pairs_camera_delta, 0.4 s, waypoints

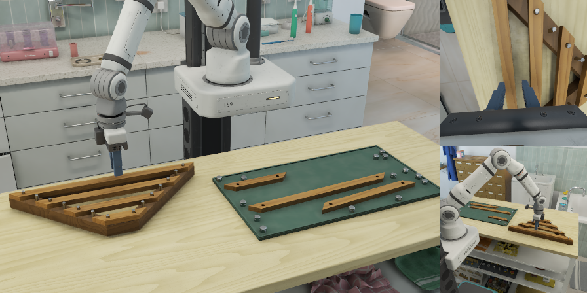R -264 53 1376, -1 90 45, 35 42 -84, 31. Base. Camera 746, 1 -89 -45

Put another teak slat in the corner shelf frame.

position x=+151 y=-21 z=-14 rotation rx=+0.4 ry=-0.8 rz=-0.6
